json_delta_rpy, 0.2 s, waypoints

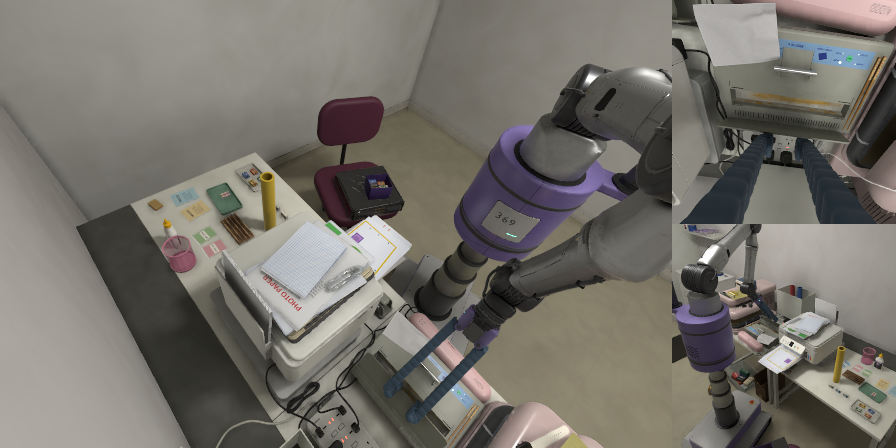R 685 -41 156, 55 -15 -82, 27 96 0, 47. Camera 981 -190 1069, -58 -25 -78, -52 84 12

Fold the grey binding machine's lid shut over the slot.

{"arm": {"position": {"x": -20.4, "y": 5.5, "z": -13.6}, "rotation": {"roll": -0.1, "pitch": 0.1, "yaw": 0.1}}}
